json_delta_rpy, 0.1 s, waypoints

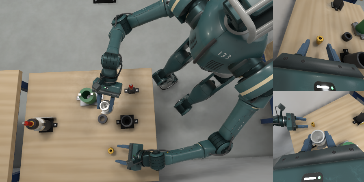R 592 -70 217, 58 49 -65, 64 -76 1, 40. L 668 125 69, 61 -53 -59, -66 -75 0, 58. Base. Camera 548 103 999, -13 -19 -97, -81 59 0

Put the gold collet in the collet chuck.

{"right": {"position": {"x": 33.0, "y": -88.4, "z": 3.5}, "rotation": {"roll": -0.2, "pitch": -0.2, "yaw": -18.3}, "grip": 0.28}, "left": {"position": {"x": -1.1, "y": -0.1, "z": 1.1}, "rotation": {"roll": -0.4, "pitch": 0.4, "yaw": 0.2}}, "base": {"forward": -0.1, "left": 0.1, "turn_left": 0.0}}
